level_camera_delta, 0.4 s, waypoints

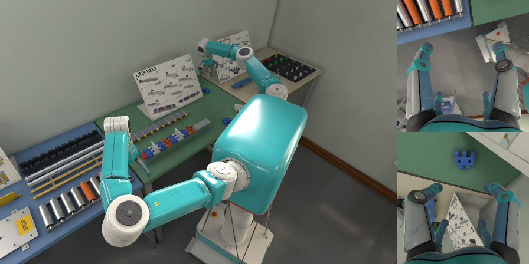R 90 790 1424, 21 93 31, -27 -25 93, 96, tips 0 -55 123, 55 0 123, 0 55 123, -54 0 123. L -238 700 513, 0 100 0, 28 0 96, 126, tips 0 73 123, 73 0 123, 0 -73 123, -73 0 123. Base. Camera 951, 2 70 72, 100 -2 0

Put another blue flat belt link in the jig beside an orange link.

R498588503500500500499t500500500i500500500m500500500r500500500 L500500500 B500500500
